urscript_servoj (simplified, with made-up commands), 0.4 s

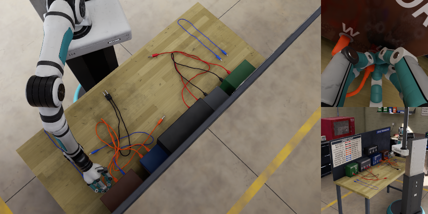R joints 24 78 87 -54 -45 123, 704 -134 56, 77 28 -58, 15 -95 -26, 5, tips 0 -7 143, 8 -1 143, 4 8 144, -5 14 145, -12 -9 145. Torso joints 932. Base. Camera 783 59 1351, -27 15 -95, 37 93 4
servoj([0.4223, 1.3679, 1.5155, -0.9339, -0.7837, 2.1430])
rq_move(247)
set_thumb([0.000, -0.007, 0.143])
set_index([0.008, -0.001, 0.143])
set_middle([0.004, 0.008, 0.144])
set_ring([-0.005, 0.014, 0.145])
set_little([-0.012, -0.009, 0.145])
set_torso([0.932])
set_base([0.000, 0.000, 0.0000])

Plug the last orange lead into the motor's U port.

servoj([0.4135, 1.3750, 1.4977, -0.9313, -0.7833, 2.1476])
rq_move(237)
set_thumb([0.000, 0.008, 0.132])
set_index([-0.016, 0.005, 0.124])
set_middle([-0.010, -0.014, 0.124])
set_ring([0.008, -0.011, 0.125])
set_little([0.014, 0.006, 0.124])
set_base([0.000, 0.000, -0.0005])
